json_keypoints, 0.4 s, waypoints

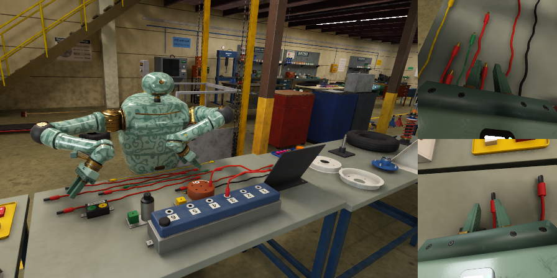R 431 -456 85, 17 -66 -73, -97 -24 -1, 28. L 368 137 82, -8 66 -74, 99 10 -1, 25. Base. Camera 1445 -431 627, -82 48 -31, 49 87 6
{"right": {"points": [410.9, -377.0, 173.0, 454.4, -450.4, 85.2, 407.4, -461.8, 84.7]}, "left": {"points": [377.3, 57.0, 171.3, 390.6, 138.9, 81.7, 345.9, 134.2, 82.0]}, "base": [0.0, 0.0, 0.000]}

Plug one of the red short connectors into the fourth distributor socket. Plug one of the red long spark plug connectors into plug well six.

{"right": {"points": [401.3, -385.4, 151.7, 447.7, -461.6, 67.9, 401.0, -474.3, 67.6]}, "left": {"points": [370.3, 51.4, 148.8, 385.9, 137.6, 63.8, 341.0, 134.0, 63.8]}}
